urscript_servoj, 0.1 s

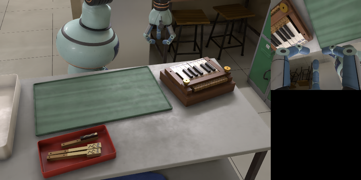R joints 50 9 114 9 51 155, 259 -311 207, 0 0 -100, -86 50 0, 37, tips 0 -27 132, 23 13 132, -23 13 133. Torso joints 251. Base. Camera 192 -1398 818, -2 78 -63, 100 4 1
servoj([0.8736, 0.1551, 1.9928, 0.1582, 0.8979, 2.7039])
rq_move(189)
set_thumb([0.000, -0.027, 0.132])
set_index([0.023, 0.013, 0.132])
set_middle([-0.023, 0.013, 0.133])
set_torso([0.251])
set_base([0.000, 0.000, 0.0000])

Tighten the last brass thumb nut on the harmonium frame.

halt
